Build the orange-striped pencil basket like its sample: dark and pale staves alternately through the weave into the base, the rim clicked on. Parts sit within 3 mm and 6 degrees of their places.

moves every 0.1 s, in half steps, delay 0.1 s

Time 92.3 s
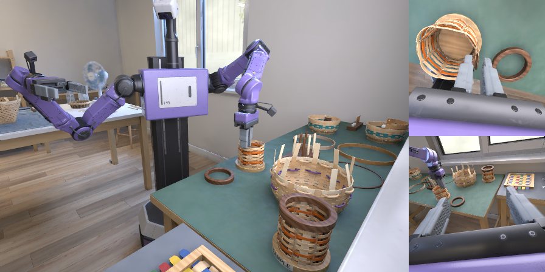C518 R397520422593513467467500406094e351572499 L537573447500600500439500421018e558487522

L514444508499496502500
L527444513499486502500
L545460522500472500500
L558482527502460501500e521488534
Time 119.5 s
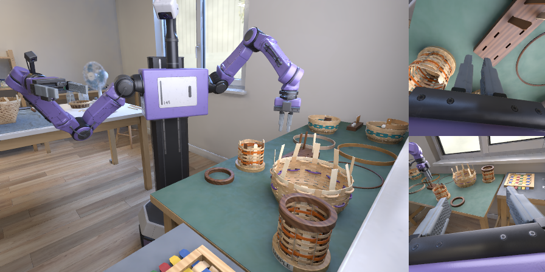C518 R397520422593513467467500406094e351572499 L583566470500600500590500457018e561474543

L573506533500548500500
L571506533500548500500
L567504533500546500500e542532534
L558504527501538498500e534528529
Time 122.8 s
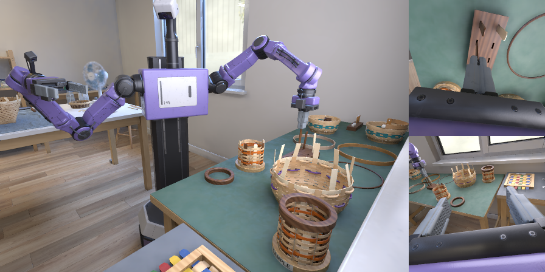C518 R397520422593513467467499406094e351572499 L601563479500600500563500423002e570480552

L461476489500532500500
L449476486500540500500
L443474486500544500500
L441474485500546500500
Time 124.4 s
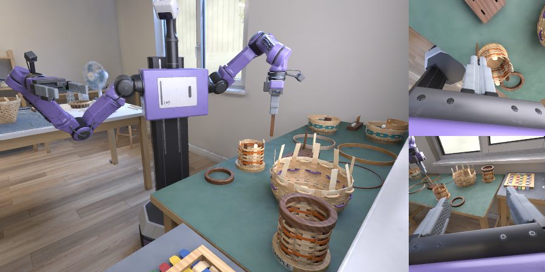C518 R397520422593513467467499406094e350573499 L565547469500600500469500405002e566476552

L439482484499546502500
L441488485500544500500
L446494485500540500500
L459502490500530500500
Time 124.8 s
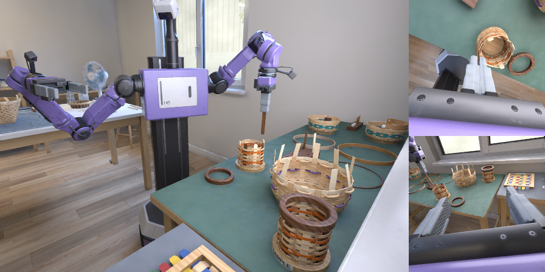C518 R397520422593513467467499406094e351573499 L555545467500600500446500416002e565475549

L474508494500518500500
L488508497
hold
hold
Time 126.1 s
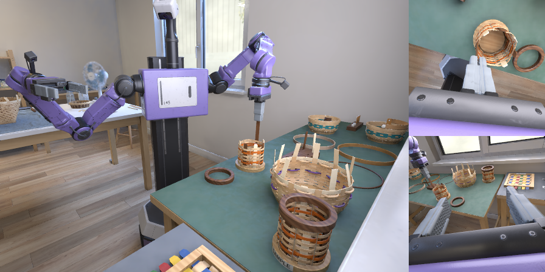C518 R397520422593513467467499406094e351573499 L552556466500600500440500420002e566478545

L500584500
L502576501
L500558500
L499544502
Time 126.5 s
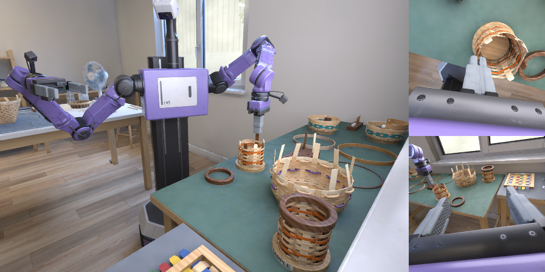C518 R397520422593513467467500406094e351572499 L552568466500600500440500420002e568482543

L500532500
L500526500
L500518500
hold
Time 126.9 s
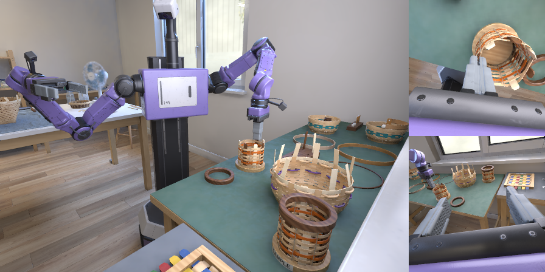C518 R397520422593513467467500406094e351572499 L552574466500600500440500420002e568484541

hold
hold
L502500501500500500516
hold
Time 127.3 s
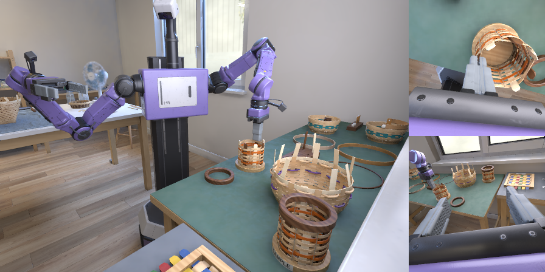C518 R397520422593513467467500406094e351572499 L552574466500600500440500420016e569484540

hold
L500500500
L500494500
L500482500
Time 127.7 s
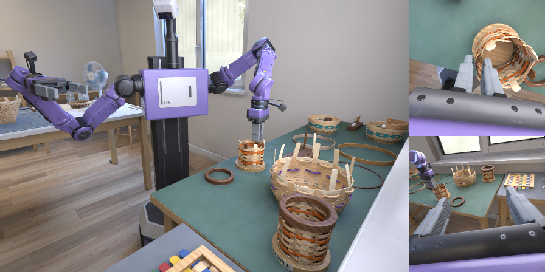C518 R397520422593513467467500406094e351572499 L552574466500600500440500420018e569484540

L504462500
L514442503500496500500
L532442506500486500500
L552460510500472500500
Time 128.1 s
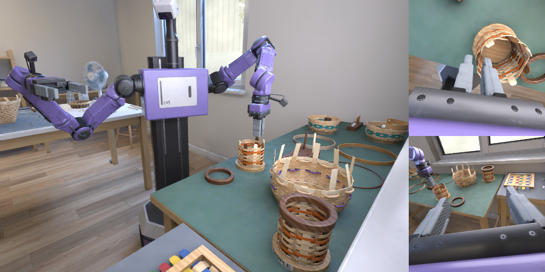C518 R397520422593513467467500406094e351572499 L554567466500600499442500419018e568481544

L569482515502460501500
L578496514502454501500e513506522
L582502516500450500500
L582504516500450500500
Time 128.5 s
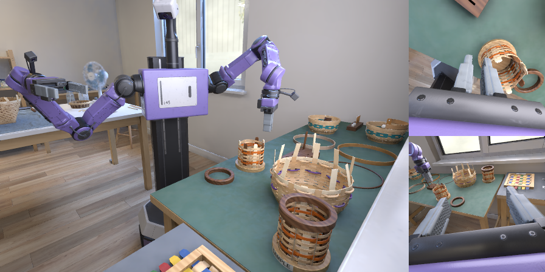C518 R397520422593513467467500406094e351573499 L565565468500600500462500407018e570482547

L582504516500450500500
L582504516500452500500
L580504515501452498500
L580504515501452498500
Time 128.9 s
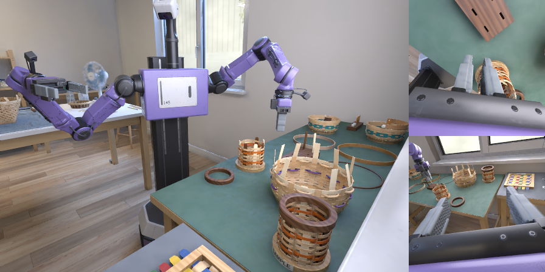C518 R397520422593513467467500406094e350573499 L579565471500600500489500401018e571483550

L580502515501450498500
L582502516500450500500
L582504516500452500500
L581504517500452500500
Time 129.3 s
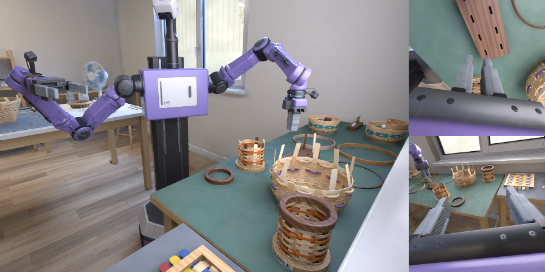C518 R397520422593513467467500406094e351573499 L592566473500600500517500402018e572484550

L581504517501452498500e510514497
L581504517501450498500
L582504516501452498500
L582504516500452500500
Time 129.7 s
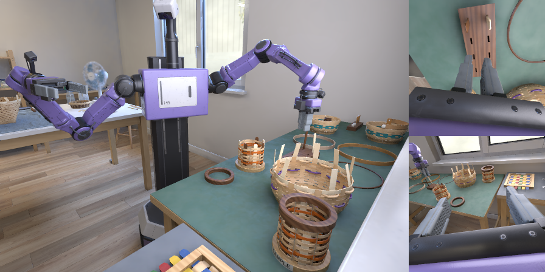C518 R397520422593513467467499406094e351572499 L605567476500600500544500410018e574486549

L575502513500456500500
L560502511500464500500
L542500508499474497500
hold
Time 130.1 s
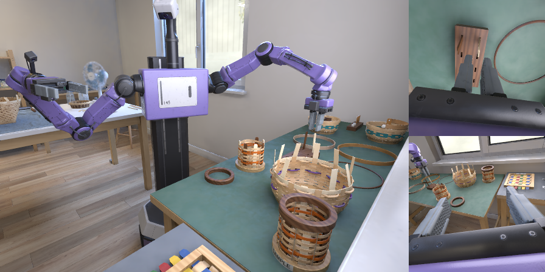C518 R397520422593513467467499406094e351572499 L615567477500600500561500421018e574488547

hold
L502500501500498500500
hold
hold
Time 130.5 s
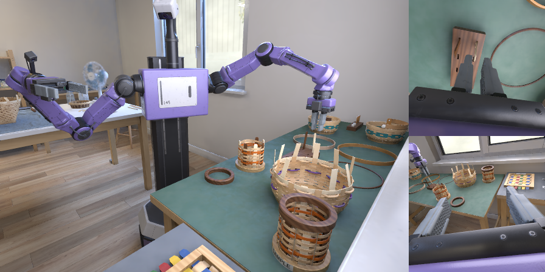C518 R397520422593513467467500406094e351572499 L617567478500600500564500423018e574489547

L500514500
L500526500
L498538499
L500540500
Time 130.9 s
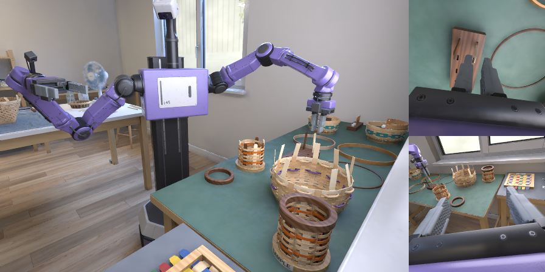C518 R397520422593513467467499406094e351572499 L617569478500600500564500423018e575489546

L500530500500502500500
hold
hold
hold
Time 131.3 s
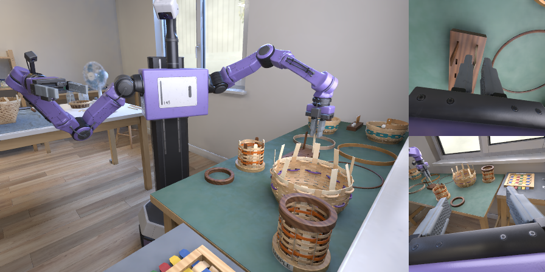C518 R397520422593513467467499406094e351572499 L617574478500600500564500423018e575491545

hold
L500500500500500500492
hold
L500500500500500500496
hold
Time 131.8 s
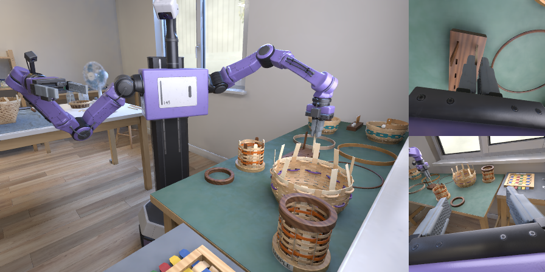C518 R397520422593513467467499406094e351572499 L617574478500600500564500423002e575491545

L500500500500500500497
hold
L500494500
L500482500
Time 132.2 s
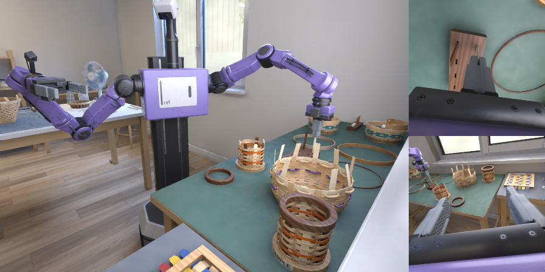C518 R397520422593513467467499406094e351572499 L617574478500600500564500423002e575491545

L500462500
L500442500
L496438500
L492448499
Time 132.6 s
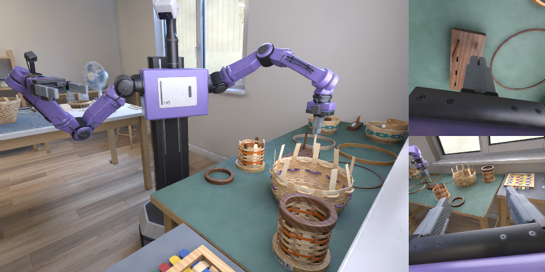C518 R397520422593513467467500406094e351572499 L617569478500600500564500423002e575489546

L475464497500504500500
L453472494500510500500
L423472489500518500500e485470522
L396466486500524500500
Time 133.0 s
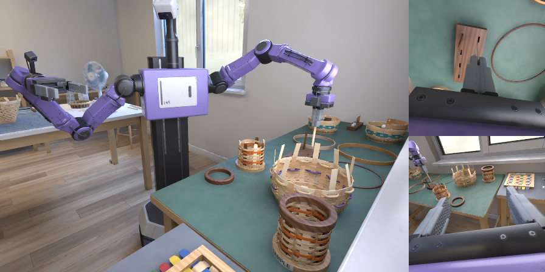C518 R397520422593513467467500406094e351573499 L612562477500600500561500421002e572484549

L377462485502528501500
L369460484502528501500
L365458483501528503500
L363458482499530502500
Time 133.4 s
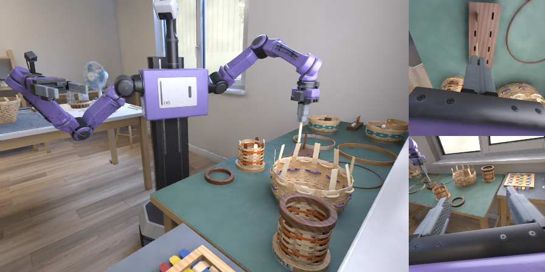C518 R397520422593513467467500406094e350573499 L593556475501600500549500413002e567477552

L365458483499530502500
L362460484500530500500e467466502
L363462482502530501500
L363466482502530501500
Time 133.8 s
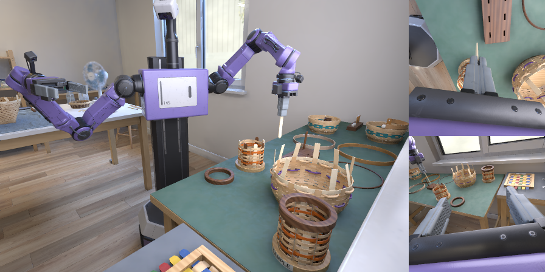C518 R397520422593513467467499406094e350573499 L574550472501600500536499407002e563472553

L369474482499528502500
L377486485499526502500
L399496488499520502500
L430506492499514502500
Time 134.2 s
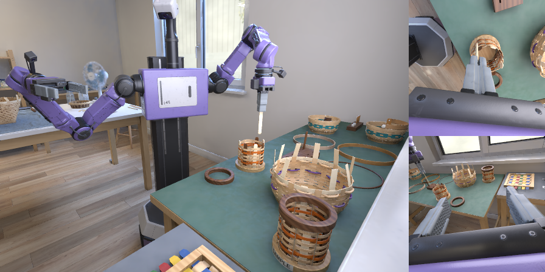C518 R397520422593513467467500406094e351572499 L550545469501600500519500402002e555467550

L459508494499508502500
hold
hold
hold
